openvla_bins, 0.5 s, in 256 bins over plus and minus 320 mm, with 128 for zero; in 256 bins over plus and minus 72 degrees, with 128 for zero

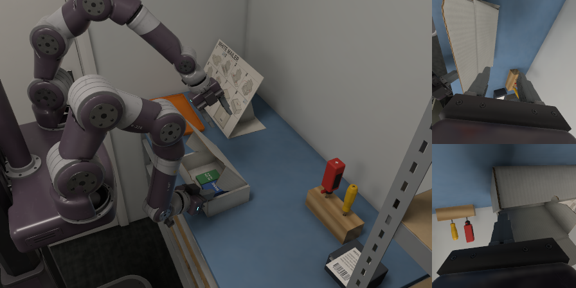R -20 161 1160, 63 -5 77, -71 -45 55, 0. L 11 -87 1155, 43 67 60, 81 -58 7, 59. Base. Camera 956, 1 -78 -63

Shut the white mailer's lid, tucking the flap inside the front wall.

128 128 128 128 128 128 0 129 129 127 128 129 128 159 128 128 128
